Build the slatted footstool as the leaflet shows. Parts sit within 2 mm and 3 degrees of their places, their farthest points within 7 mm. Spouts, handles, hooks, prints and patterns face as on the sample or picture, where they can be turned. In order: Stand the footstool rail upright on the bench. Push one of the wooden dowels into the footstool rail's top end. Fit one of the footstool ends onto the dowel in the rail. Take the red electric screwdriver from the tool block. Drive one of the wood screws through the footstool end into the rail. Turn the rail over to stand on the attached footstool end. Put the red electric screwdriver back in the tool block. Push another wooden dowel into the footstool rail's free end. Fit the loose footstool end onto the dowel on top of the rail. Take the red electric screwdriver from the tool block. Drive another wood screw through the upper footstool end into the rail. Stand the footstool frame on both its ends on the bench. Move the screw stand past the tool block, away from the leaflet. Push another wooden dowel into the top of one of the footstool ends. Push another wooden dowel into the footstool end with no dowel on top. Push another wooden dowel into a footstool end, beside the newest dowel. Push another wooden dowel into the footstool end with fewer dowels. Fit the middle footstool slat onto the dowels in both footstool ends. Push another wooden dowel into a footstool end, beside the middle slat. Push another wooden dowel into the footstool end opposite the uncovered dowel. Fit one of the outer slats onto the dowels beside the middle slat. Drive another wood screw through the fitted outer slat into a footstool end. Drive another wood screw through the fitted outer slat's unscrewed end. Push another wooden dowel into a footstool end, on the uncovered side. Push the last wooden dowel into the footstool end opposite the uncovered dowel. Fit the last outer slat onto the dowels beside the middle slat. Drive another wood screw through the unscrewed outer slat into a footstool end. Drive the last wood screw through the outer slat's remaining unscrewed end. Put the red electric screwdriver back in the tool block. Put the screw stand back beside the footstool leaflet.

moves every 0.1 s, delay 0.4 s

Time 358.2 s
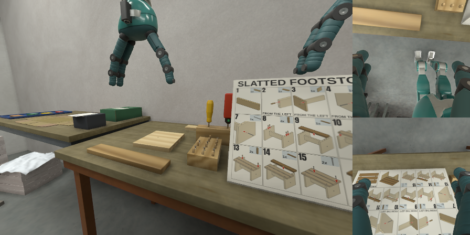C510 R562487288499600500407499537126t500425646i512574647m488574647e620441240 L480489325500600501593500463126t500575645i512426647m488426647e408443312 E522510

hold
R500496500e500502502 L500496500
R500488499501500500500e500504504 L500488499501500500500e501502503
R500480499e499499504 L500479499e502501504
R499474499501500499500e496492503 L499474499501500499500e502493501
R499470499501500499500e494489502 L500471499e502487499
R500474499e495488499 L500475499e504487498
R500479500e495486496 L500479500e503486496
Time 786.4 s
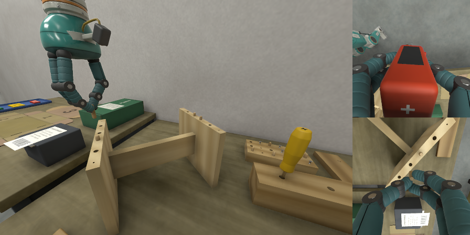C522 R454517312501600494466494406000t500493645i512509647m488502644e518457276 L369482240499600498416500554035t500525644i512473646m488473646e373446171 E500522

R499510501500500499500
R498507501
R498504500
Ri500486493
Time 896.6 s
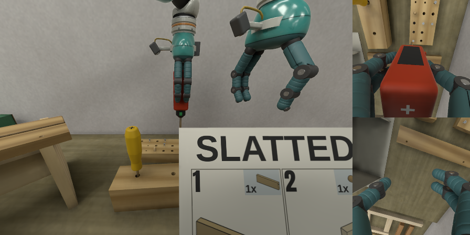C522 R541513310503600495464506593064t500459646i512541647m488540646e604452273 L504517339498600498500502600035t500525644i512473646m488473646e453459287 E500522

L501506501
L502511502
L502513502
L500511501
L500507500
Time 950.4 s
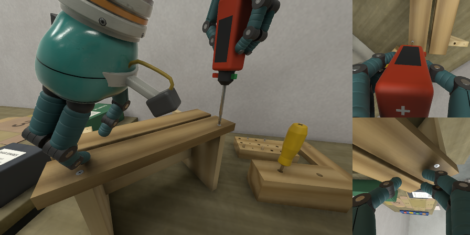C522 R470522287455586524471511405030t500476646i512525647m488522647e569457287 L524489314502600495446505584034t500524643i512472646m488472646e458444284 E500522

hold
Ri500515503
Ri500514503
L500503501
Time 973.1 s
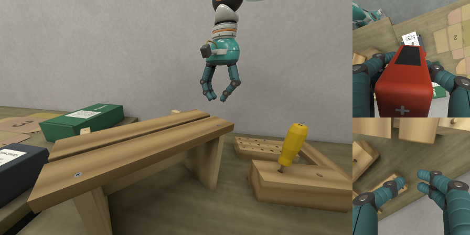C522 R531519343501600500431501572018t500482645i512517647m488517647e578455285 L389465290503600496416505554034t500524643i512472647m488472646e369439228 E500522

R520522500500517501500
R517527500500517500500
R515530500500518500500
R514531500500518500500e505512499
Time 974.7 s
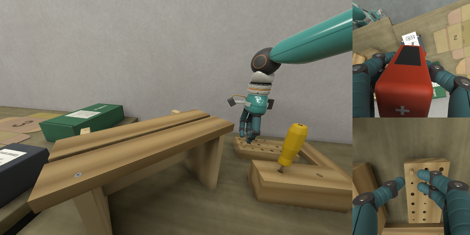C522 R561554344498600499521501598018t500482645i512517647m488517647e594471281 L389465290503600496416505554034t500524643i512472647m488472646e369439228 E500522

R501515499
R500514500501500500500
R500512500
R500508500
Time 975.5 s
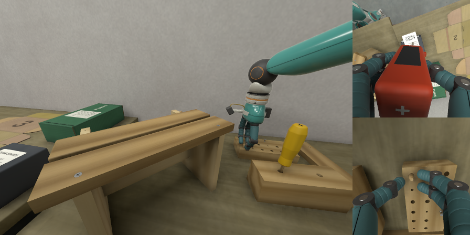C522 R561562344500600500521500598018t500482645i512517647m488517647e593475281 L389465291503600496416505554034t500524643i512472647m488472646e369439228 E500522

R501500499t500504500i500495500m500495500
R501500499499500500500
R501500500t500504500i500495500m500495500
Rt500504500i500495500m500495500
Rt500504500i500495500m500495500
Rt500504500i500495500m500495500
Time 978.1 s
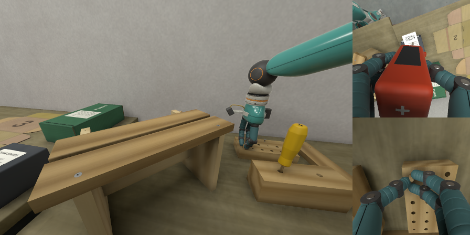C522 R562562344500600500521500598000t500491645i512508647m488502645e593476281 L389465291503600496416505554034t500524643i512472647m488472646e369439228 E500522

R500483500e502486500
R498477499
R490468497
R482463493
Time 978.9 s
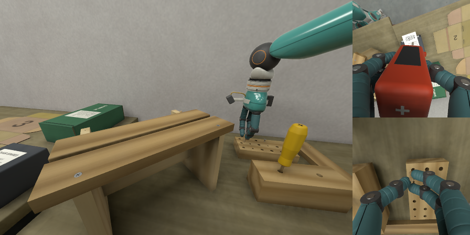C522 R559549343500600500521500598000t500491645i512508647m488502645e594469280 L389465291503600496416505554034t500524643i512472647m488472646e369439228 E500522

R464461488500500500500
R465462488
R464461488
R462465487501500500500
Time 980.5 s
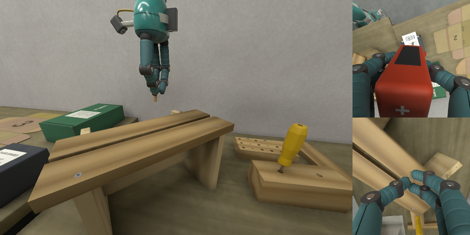C522 R486509317500600503521497598000t500491645i512508647m488502645e557444284 L389465291503600496416505554034t500524643i512472647m488472646e369439228 E500522

R460511487
R471508490
R485504494
hold
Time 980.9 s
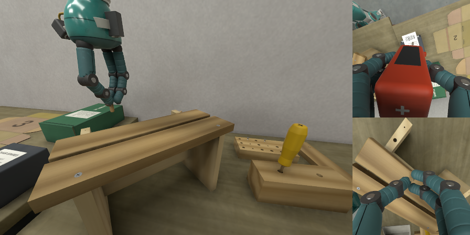C522 R467513311500600505521496598000t500491645i512508647m488502645e538446282 L389465291503600496416505554034t500524643i512472647m488472646e369439228 E500522

hold
hold
R497504501501500500500
R494509501503500500500
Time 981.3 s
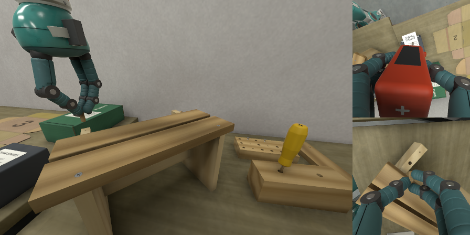C522 R454517306499600505521495598000t500491645i512508647m488502645e525450278 L389465291503600496416505554034t500524643i512472647m488472646e369439228 E500522

R493514500503499501500
R494517500503499501500e495504499
R498516500
R501511499
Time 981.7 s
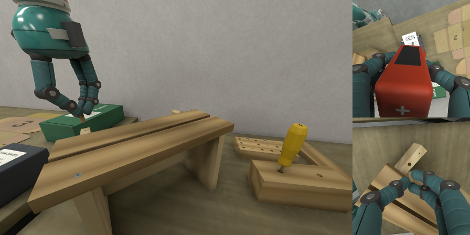C522 R453518306499600506521494598000t500491645i512508647m488502645e525451278 L389465291503600496416505554034t500524643i512472647m488472646e369439228 E500522

R502506500501500500500
R502504500
hold
hold
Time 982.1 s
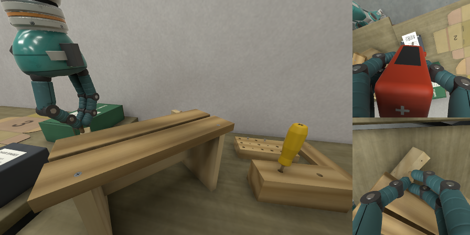C522 R451524306498600510520491597000t500491645i512508647m488502645e523453278 L389465291503600496416505554034t500524643i512472647m488472646e369439228 E500522

hold
R500501500
R500503500499501501500
R500505499
R500505500t500503499i500493497
R500505500
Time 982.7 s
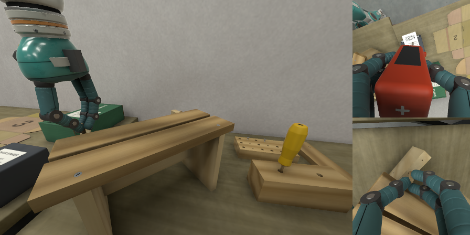C522 R452526306498599511520490597000t500491645i512508647m488502645e524453278 L389465291503600496416505554034t500524643i512472647m488472646e369439228 E500522

Rt500504498i500492496m500499499
Rt500506498m500498499
Rt500507497i500491496m500497498
Rt500508496i500491496m500497498
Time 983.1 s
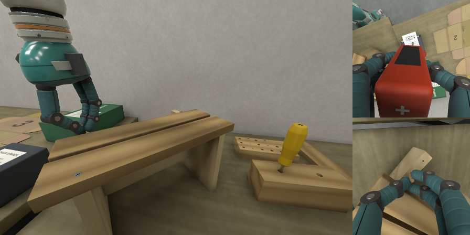C522 R452527306497599510521491597000t500491645i512508647m488502645e524454279 L389465291503600496416505554034t500524643i512472647m488472646e369439228 E500522

R501501500t500509496i500490496m500496498
Ri500489495m500496498
Rt500504498i500494498m500498499
Rt500499500i500501500m500501500
Rt500498500i500502500m500502500
Rt500497500i500503500m500503500
Rt500496500i500503500m500504500
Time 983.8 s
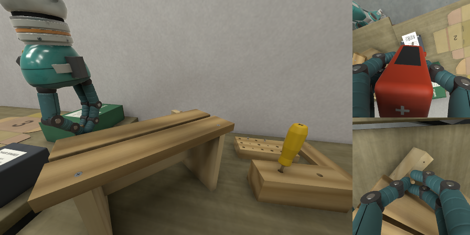C522 R452528306497599510521491597000t500492644i512507646m488501644e524455279 L389465291503600496416505554034t500524643i512472647m488472646e369439228 E500522

Rt500491500i500508500m500512501
Rt500493501i500509500m500513502
Ri500507500m500511502
Rt500497501i500503500m500507502
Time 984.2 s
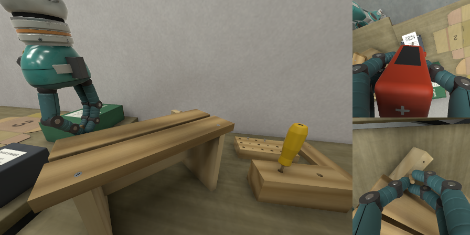C522 R452528306498600510521491597000t500490645i512509646m488502644e524455279 L389465291503600496416505554034t500524643i512472647m488472646e369439228 E500522

R500500499t500497501
Rt500497501
R500499501t500496501
R501498502
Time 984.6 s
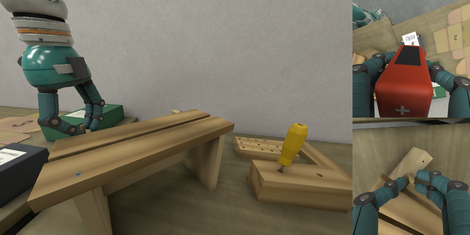C522 R452528306498599510521491597015t500483645i512517646m488514645e524455279 L389465291503600496416505554034t500524643i512472647m488472646e369439228 E500522

R501497503
R501496503t500501500
R500494502
R500490501
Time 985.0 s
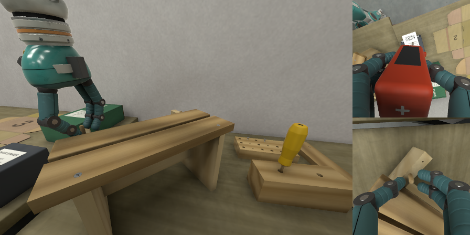C522 R452528307498600510521491597019t500481645i512518646m488517647e524455279 L389465291503600496416505554034t500524643i512472647m488472646e369439228 E500522

R500487501
R500489503498500499500
R499495506495500499500
R498499508492500499500
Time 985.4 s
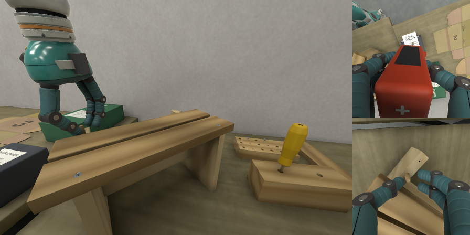C522 R452526308498600510521491597020t500480646i512518646m488517647e524454279 L389465291503600496416505554034t500524643i512472647m488472646e369439228 E500522

R498501509491500499500
R499502506493500499500
hold
R500500501
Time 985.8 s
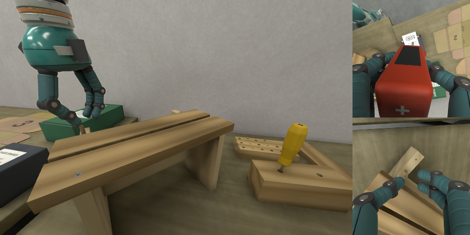C522 R452522309498600508521493597019t500481646i512518646m488517647e522454278 L389465290503600496416505554034t500524643i512472647m488472646e369439228 E500522

hold
R500500500
R500503500
R500508501500499500500
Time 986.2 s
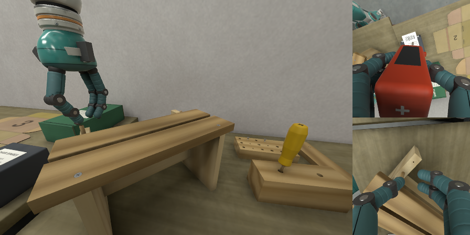C522 R452522311500600496521504598019t500481646i512518646m488517647e516459275 L389465291503600496416505554034t500524643i512472647m488472646e369439228 E500522

R499513501
R500515501
R500516500
R500516500
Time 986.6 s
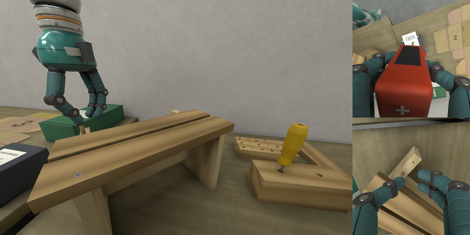C522 R451523312500600497521503598019t500481646i512518646m488517647e516459275 L389465291503600496416505554034t500524643i512472647m488472646e369439228 E500522

R499515500
R500516500
R500517500
Rt500497503
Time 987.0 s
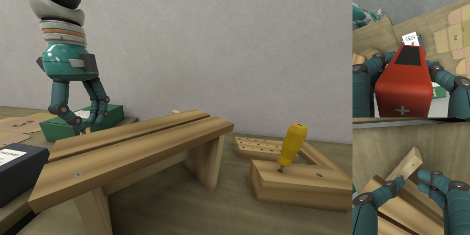C522 R451527312499600496520504598019t500481645i512518646m488517647e515463275 L389465290503600496416505554034t500524643i512472647m488472646e369439228 E500522

R500516502t500495504
hold
Rt500493505
Rt500492505
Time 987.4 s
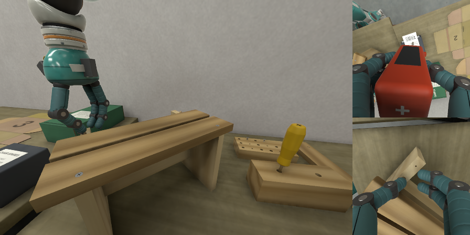C522 R451529311499600495520505598016t500484643i512518646m488517647e515464275 L389466291503600496416505554034t500524643i512472647m488472646e369439229 E500522

Rt500491506
Rt500491506
R500515503t500490506
R500512504502500499500t500490506
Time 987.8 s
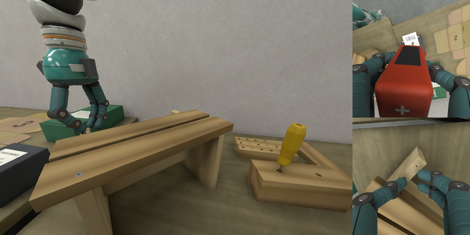C522 R451529311499600495520505598015t500485643i512518646m488517647e515464275 L389466291503600496416505554034t500524643i512472647m488472646e369439229 E500522

R500510505t500490505
R500507504t500490505
R500505502
R500501501t500493503
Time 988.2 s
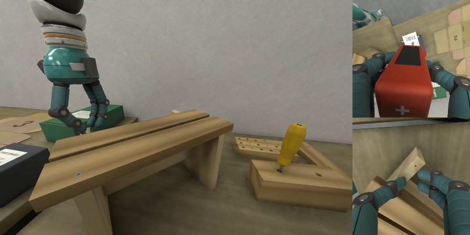C522 R451528311499600495520505598017t500484644i512518646m488517647e515463275 L389465291503600496416505554034t500524643i512472647m488472646e369439229 E500522

R499500500
R499501499t500496500
Rt500498499
Rt500501498
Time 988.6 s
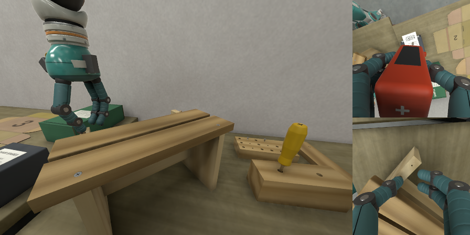C522 R451527312499600495521505598022t500478648i512518646m488517647e515463275 L389465291503600496416505554034t500524643i512472647m488472646e369439228 E500522

Rt500503498
Rt500505498
Rt500505498
R500502500
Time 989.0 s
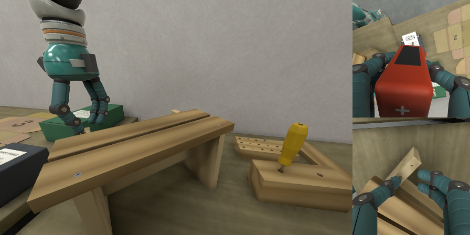C522 R451527312499600497520503598026t500474648i512518646m488517647e515462275 L389465290503600497416505554034t500524643i512472647m488472646e369439228 E500522

hold
hold
Rt500502499
hold
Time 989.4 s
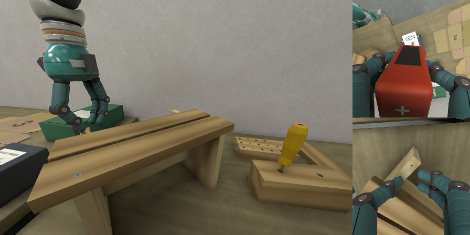C522 R451527312499600497520503598021t500479646i512518646m488517647e515462275 L389465290503600496416505554034t500524643i512472647m488472646e369439228 E500522

Rt500498499i500505500m500505500
R500500497499500501500t500488500i500513500m500514500
R501496495498500501500t500477499i500521500m500521500
R502488497t500473500i500526500m500526500
R505481501500501500500t500479500i500522500m500522500
R518482502500505500500i500514500
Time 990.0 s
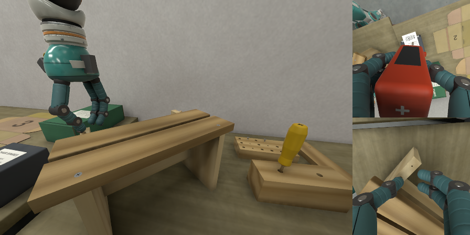C522 R451527312499600497520503598022t500479645i512519646m488518647e515463275 L389465290503600496416505554034t500524643i512472647m488472646e369439228 E500522

R534487502500509500500e543481519
R547493503500512500500e556481521
R552498502500514500500e558485517
R553502500499514500500e557490512
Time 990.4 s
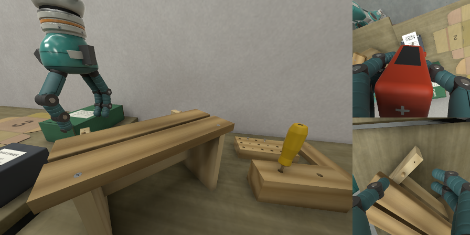C522 R452524311499600495521505598066t500456645i512540647m488540647e518460276 L389465290503600496416505554034t500524643i512472647m488472646e369439228 E500522

R552500500499514500500e554490507
R553501500499514500500e552492503
R553502501499514500500
R552500501500514500500
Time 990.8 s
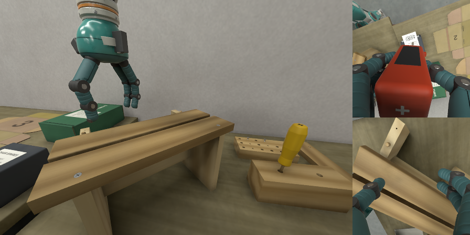C522 R470519312498600497537504593084t500449645i512550647m488550647e540452284 L389465291503600496416505554034t500524643i512472647m488472646e369439228 E500522

R552502501500514499500
R553500501500514499500
R553500501499514500500e545494487
R553501501499513500500e543494484
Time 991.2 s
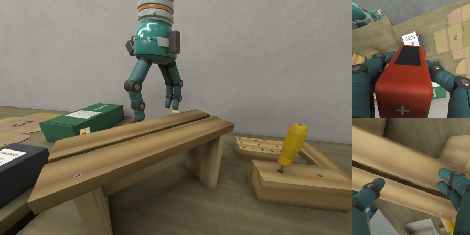C522 R493519313496600497556505583084t500449645i512550647m488550647e564448285 L389465290503600496416505554034t500524643i512472647m488472646e369439228 E500522

R552500501499513500500e541496482
R553499501500514500500
R552501501500514500500
R552501501499514500500
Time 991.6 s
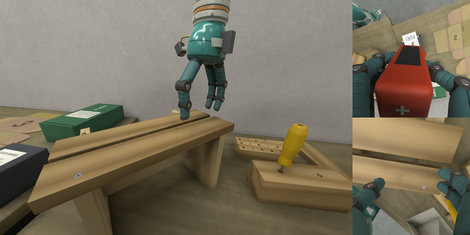C522 R516519314496600498572504569084t500449645i512550647m488550647e584446281 L389465291503600496416505554034t500524643i512472647m488472646e369439228 E500522

R552500501499514500500
R552500501500514500500e529498475
R553501501500514500500e527498474
R552500501499514500500e524500475
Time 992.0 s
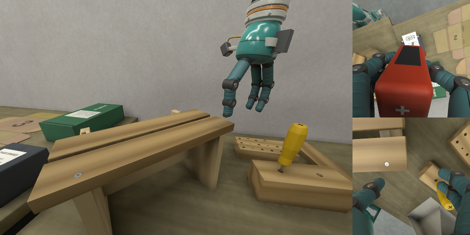C522 R539519314495600499585505553084t500449645i512550647m488550647e602445272 L389465290503600496416505554034t500524643i512472647m488472646e369439228 E500522

R553500501499514500500e522502476
R552500501500514500500e520502476 Li500540482m500540483
R552501501500514500500e517502478
R552500502500514500500e514500479
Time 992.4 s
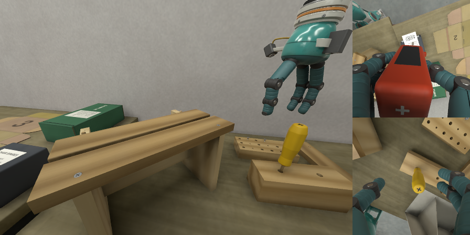C522 R562519315494600499594506533084t500449645i512550647m488550647e616445261 L389465290503600496416505554034t500524643i512472647m488472646e369439228 E500522

R553500501500514500500
R552500501500514500500
R552501501499514500500
R551504501500513500500
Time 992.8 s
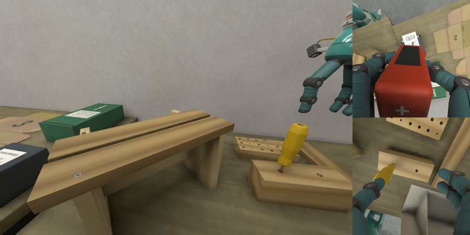C522 R584519316493600500599507513084t500449645i512550647m488550647e624446251 L389465291503600496416505554034t500523643i512472647m488472647e369439228 E500522

R548511501500513500500
R534527501500509500500
R519542501500505500500
R508551500e498514510
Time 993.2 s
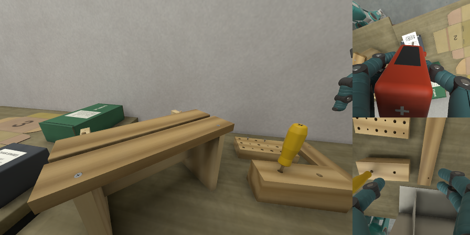C522 R607519316493600501599507491084t500449645i512550647m488550647e629447244 L389465291503600496416505554034t500523643i512472647m488472647e369439228 E500522

R502552500
R500551500
R500551500
R500542501
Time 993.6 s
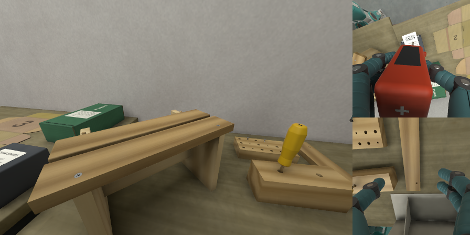C522 R623530317492600501597508477084t500449645i512550647m488550647e631452243 L389465291503600496416505554034t500523643i512472647m488472647e369439228 E500522

R500531500
R500516499
R500505499
hold
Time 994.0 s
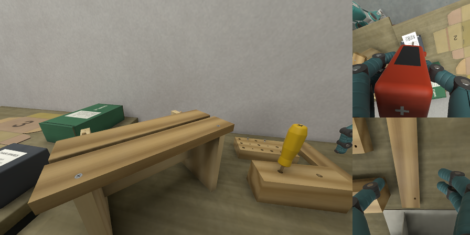C522 R623553317492600501597508477084t500449645i512550647m488550647e629461249 L389466291503600496416505554034t500523643i512472647m488472647e369439228 E500522

R500500500500500499500
hold
hold
hold
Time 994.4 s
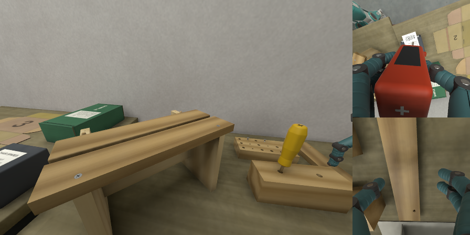C522 R623562317492600502597508477084t500449645i512550647m488550647e628465251 L389466291503600496416505554034t500523643i512472647m488472647e369439228 E500522

hold
R500499500
hold
R500499500
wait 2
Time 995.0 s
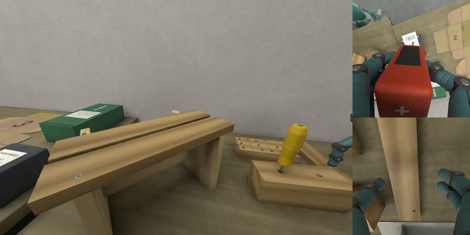C522 R623562317493600502597507477084t500449645i512550647m488550647e628465251 L389466291503600496416505554034t500523643i512472647m488472647e369439228 E500522

hold
R497504507500499500500
R493508514
R491513516500498501500
R493516514
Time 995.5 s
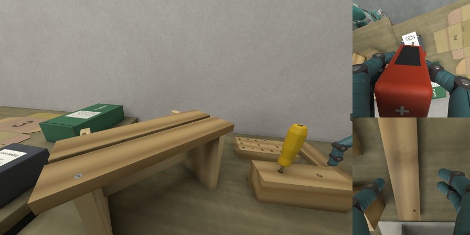C522 R623561317493600502597507477084t500449645i512550647m488550647e628465251 L389466291503600496416505554034t500523643i512472647m488472647e369439228 E500522

R496516507500499500500
R499513502e495506507
R500509500
R500507501
